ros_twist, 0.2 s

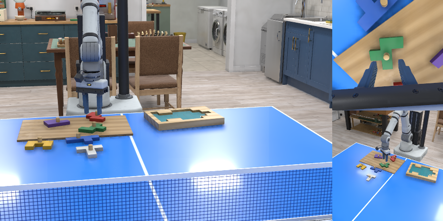R 509 -13 103, -1 0 -100, -45 -89 0, 42. Camera 2318 -30 581, -95 16 -26, 16 99 0

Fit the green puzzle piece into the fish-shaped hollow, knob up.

twist: {linear: {x: 0.002, y: 0.001, z: -0.034}, angular: {x: 0.00, y: 0.00, z: 0.00}}
gripper: {position: 0.042}
